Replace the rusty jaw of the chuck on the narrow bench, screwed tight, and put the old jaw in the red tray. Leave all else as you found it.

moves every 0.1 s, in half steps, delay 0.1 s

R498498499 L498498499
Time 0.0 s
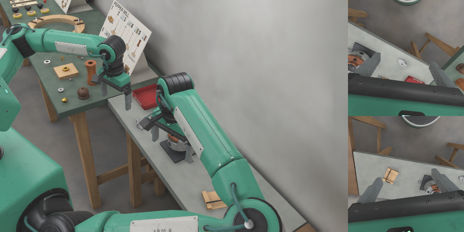C542 R511676410500600500421501561110e546634324 L461692480501600500421500561110e373651511

B504501500
B513503500
B526507500
R500502507 L500504507 B538510500
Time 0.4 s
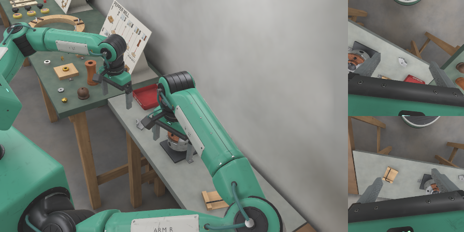C542 R512676412501600500421500561110e546635326 L462691482501600501421500561110e374651513

B546512500
B551513500
B551514500
L495494494 B547513500
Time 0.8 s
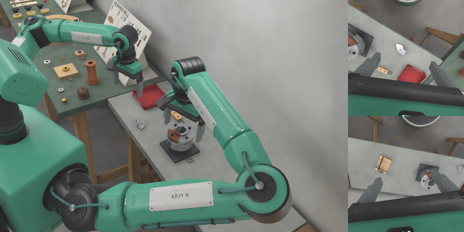C542 R521677432500600499421501561110e554635344 L470692502500600500421500561110e382652530

B539510500
B529507500
B516504500
hold
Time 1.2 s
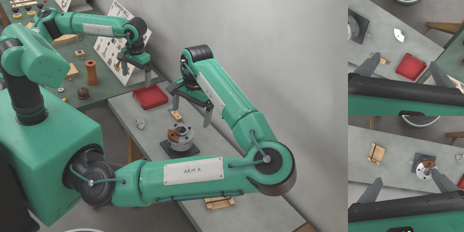C542 R527677446500600499421501561110e560635359 L476692517501600500421500561110e388651546

hold
hold
hold
hold
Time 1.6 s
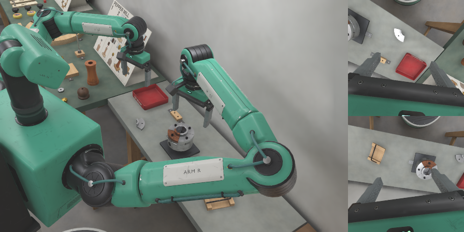C542 R526676445500600500421500561110e561635360 L476691516501600500421500561110e389651547

hold
hold
R495496496
hold
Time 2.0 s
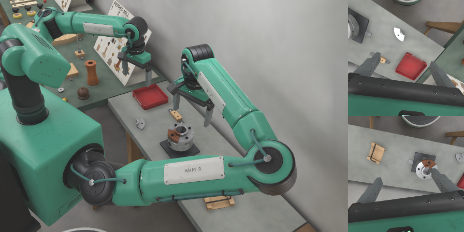C542 R527677446500600499421501561110e561635360 L476692516501600500421500561110e389651547

hold
R502508494500504500460
R509520484500508500460
R519538472500514500460
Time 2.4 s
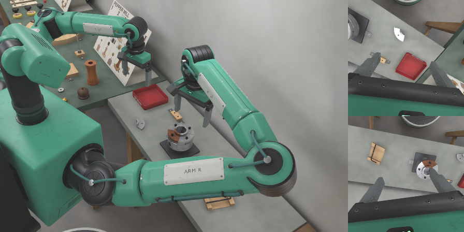C542 R527678445500600499422501563091e561635360 L476692516501600500421500561110e389651547

R526554462500522500460
R534572451500528500464
R539582444500532500500e501562431
R541588441500534500500e495562426
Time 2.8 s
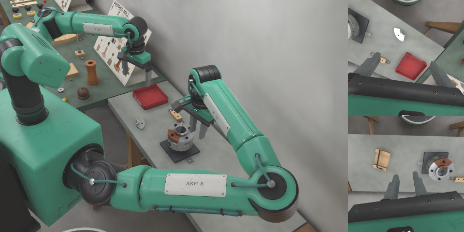C542 R533690436500600499433500575030e562644350 L476692516501600500421500561110e389651547

R543588439500534500500
R543588439500534500500
R543588439500534497500
R540588443500534497500
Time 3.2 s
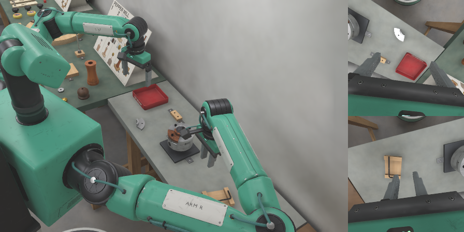C542 R543710424499600500454500589030e560658334 L476692516501600500421500561110e389651547

R537584448500530500500
R529574457500524500500
R522560467500520500500
R513542480501512498500
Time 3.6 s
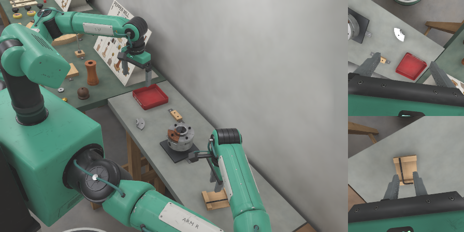C542 R550727413500600499473500596030e554670321 L476692516501600500421500561110e389651547

R506526489501506498500
R500512497
hold
hold
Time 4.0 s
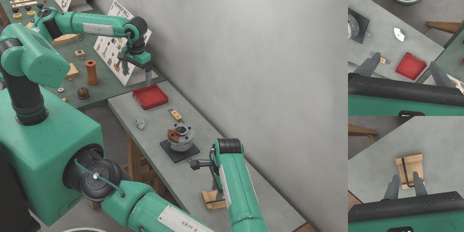C542 R552732411500600500477500597030e552672318 L476692516501600500421500561110e389651547

hold
hold
hold
R496494499
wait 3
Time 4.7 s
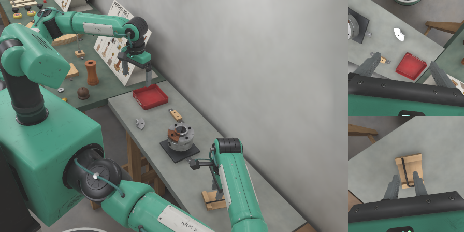C542 R552732411500600500477500597030e552672318 L476692516501600500421500561110e389651547

R496504499
R497514498
R498526496
R498536496
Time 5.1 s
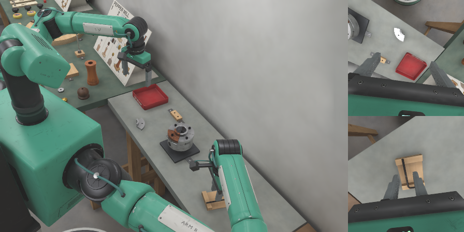C542 R552734411500600500477500597030e552672318 L476692516501600500421500561110e389651547

R498542496
R497540498
R497530498
R497518500
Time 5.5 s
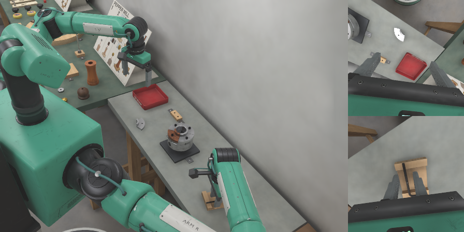C542 R552743410500600500477500597030e552673318 L476692516501600500421500561110e389651547

R497508500
hold
hold
R498498499500498500470
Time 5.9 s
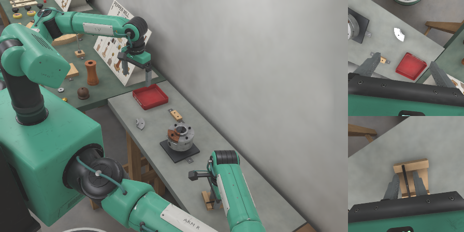C542 R552745410500600500477500597030e553673319 L476692516501600500421500561110e389651547

hold
R497498500500500500500
hold
hold
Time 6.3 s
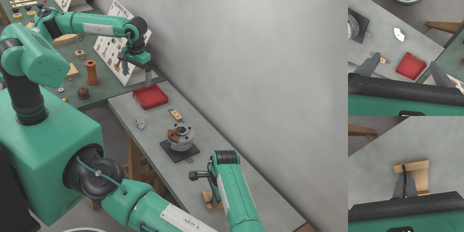C542 R552745410500600500476500597004e553673319 L476692516501600500421500561110e389651547

hold
R497490498
R497482498
R497468500502502501500
R496454502501506506500
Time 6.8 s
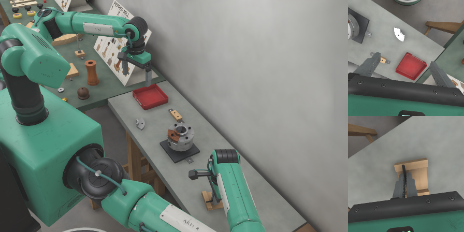C542 R551742410500600500476500597004e552673318 L476692516501600500421500561110e389651547

R491442506502514514500
R487436510504522525500
R480436520505534536500
R474440531505542546500
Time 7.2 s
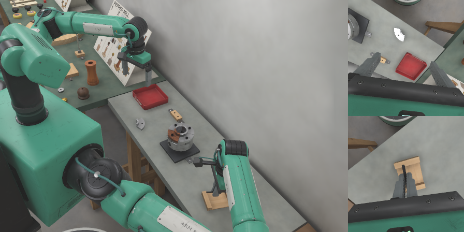C542 R550731412487599503489495599004e552673317 L476692516501600500421500561110e389651547

R471448543503548552500
R466454552501550556500
R464458558497552558500
R463458560493550557500 L497498498500500500460
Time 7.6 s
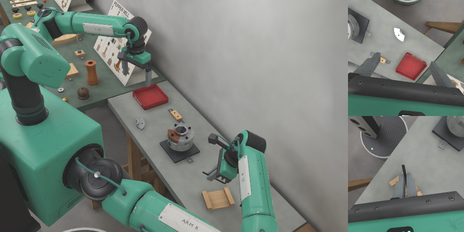C542 R544721422455588515526496597004e554671320 L476692516501600500421500561110e389651547

R466460559491550556500 L502496491500500500460
R467460558488548556500 L510494483500502500460
R468462556484548558500e511490526 L523492470500504500460
R470462557481546558500e512488524 L532488457500506500460
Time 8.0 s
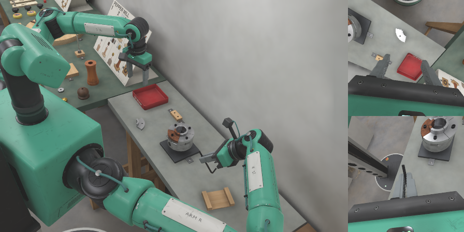C542 R537713434431566530555520581004e557670325 L478691514500600500421500562070e391651547

R473460557480544557500 L542486444500506500460
R474462555477542558500 L549484434501506498479
R474462555474540558500 L553482429501508498500
R474462555473540560500 L555482429498508499500
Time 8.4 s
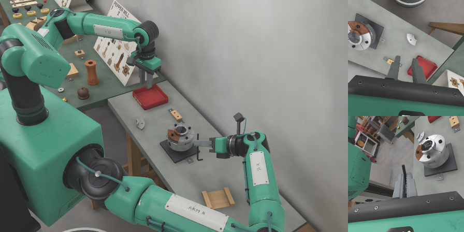C542 R532705446421540546561557556004e559668330 L488689502500600501424500565026e402648543

R474466555470536560500 L555482429498508499500
R477468555470534560500 L557482427500508500500e575482456
R477470555470532560500 L554482428501508498500e573480452
R477474555470530560500 L554482428501508498500e570484450
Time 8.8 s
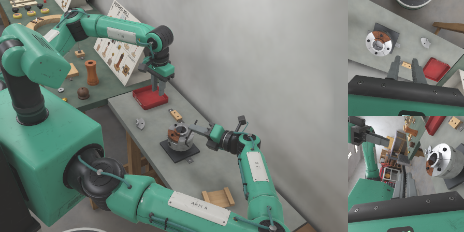C542 R528698458422517560540588526004e561668334 L500685487500600500428500570026e418645535

R474478555472526554500e513494532 L550488433498508499500e563492452
R468482556475522546500 L544496441498506499500
R463488552480516533500 L535504456498504499500
R463492547486510522500 L524508468501504498500
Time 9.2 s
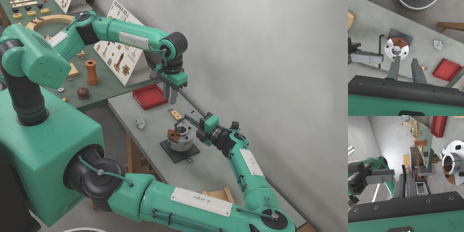C542 R523695470430502572507600504004e563667340 L510684473500600500432500573026e431642525

R468494536 L513512480
R476496522 L503512490
R484498508 L498506496
hold
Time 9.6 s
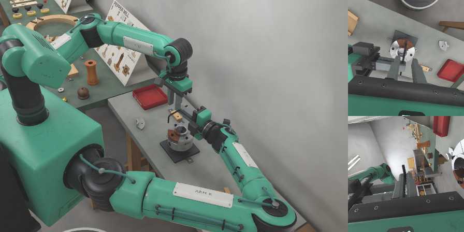C542 R518694477432500574500600500004e566667347 L513686470500600501433500574026e436643521

R496496499
hold
R497498500500500500500
hold
L494498501
hold
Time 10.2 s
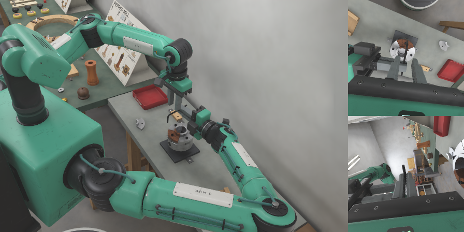C542 R518694477432500574500600500004e566668347 L513686470501600500433500574026e436643521

hold
L496498499
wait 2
L497502498
L497508498
L497518498
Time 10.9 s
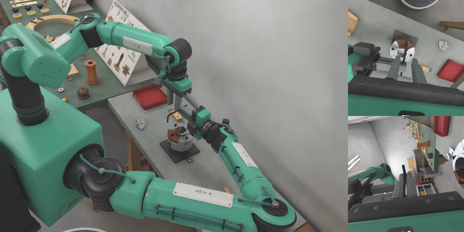C542 R518694477432500574500600500004e566668347 L513686470501600500433500574026e435643521

L498524496497500500500
L498528496
L497526498500498500500
L496520499
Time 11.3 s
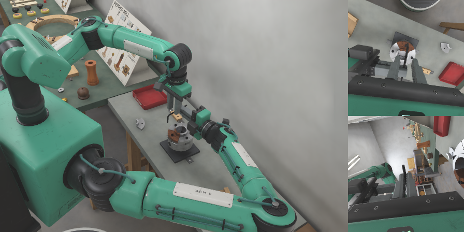C542 R518694477432500574500600500004e566668347 L513691469500600499433501574026e436646522

L496512499
L497506500
hold
hold
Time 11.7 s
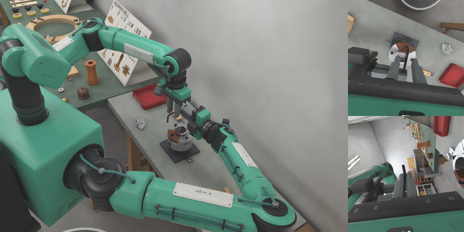C542 R518694477432500574500600500004e566668347 L513695469500600500432500573026e436648522

L497498498500500500474
hold
hold
L497496500
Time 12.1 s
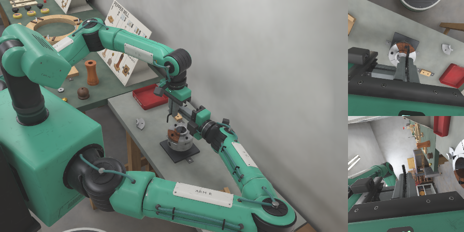C542 R517694477432500574500600500004e566668347 L513695469500600500432500573004e436648522

hold
hold
L497498500
R496498499500502500521
hold
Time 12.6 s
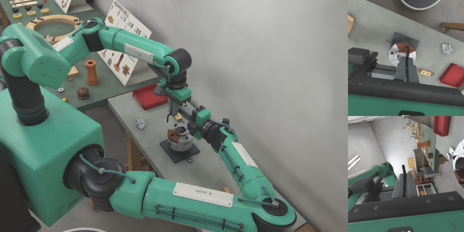C542 R518694477432500574500600500005e566667347 L513695469500600500432500574004e436648522

R498498499
R498498499
R498498499
R504498491
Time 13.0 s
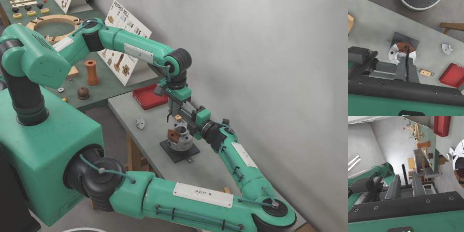C542 R518694477433500574500600500025e566668347 L513695469500600500432500573004e436648522

R514498481
R528498466
R541498451
R555498436 L501502498500492500500
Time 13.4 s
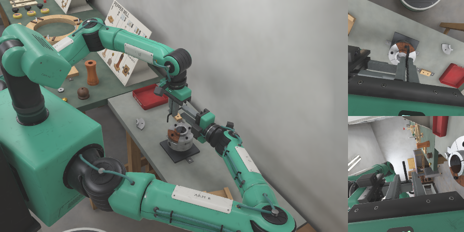C542 R522694472433500574500600500025e564668343 L513695469500600500432500573004e436648522

R565498426 L507510500500478500500
R570498423 L516520502501460498500
R571498421 L524528505501446498500
R571498421503498500500 L528538506501436498500
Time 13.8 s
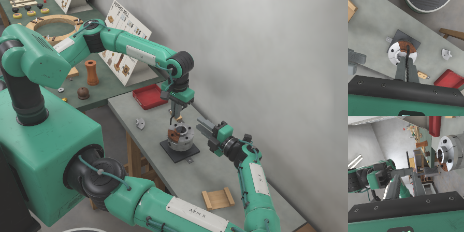C542 R536694456433500574500600499025e558671328 L516698469500600500419500558004e437649521

R567498423 L531546506501432498500
R561498431 L525548504503442500500
R550496443500500500500 L519544502501456498500
R533496460 L507534500501476498500
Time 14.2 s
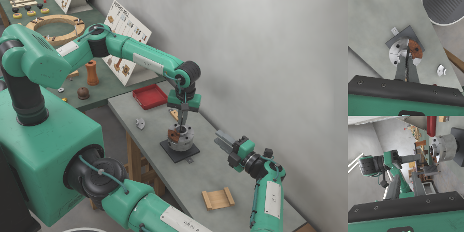C542 R550694441433500574500600500025e552674317 L522707470500600501402500518004e441652519

R519496474 L502524501501490498500
R508496489 L497512500500498500500
R501498496
hold
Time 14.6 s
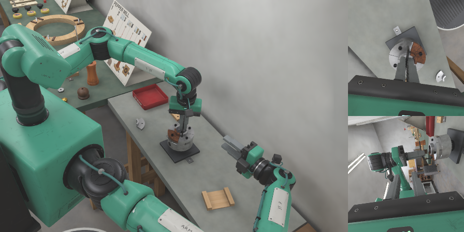C542 R555694436433500574500600500025e549675314 L523712470500600501401500511004e443654518

hold
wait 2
L489498504
L483500510
L474500515
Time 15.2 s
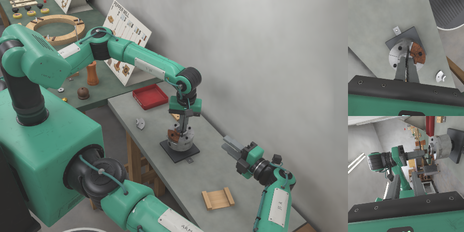C542 R555694436433499574500600500025e549675314 L523712471500600501401500511004e442654518

L467502518
L466502519
L470504517
L476504512
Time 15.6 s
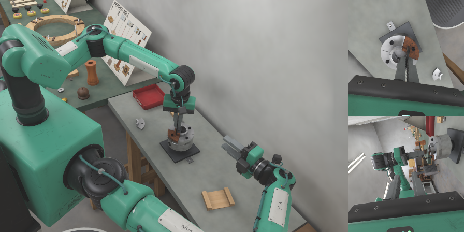C542 R554694436433500574500600500025e549675314 L517713474501600501401500511004e437654523

L485506506
L492506504
L494506501500498500500
L496506499500494500500
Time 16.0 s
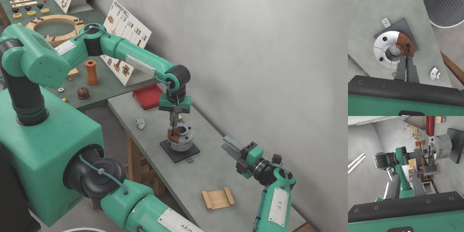C542 R555694436433499574500600500025e549675314 L514714476500600501401500511004e435655526

L494504498500488500500
L491502498501478498500
L488502499501472498500e497492500
L488502499500470500500e497492500
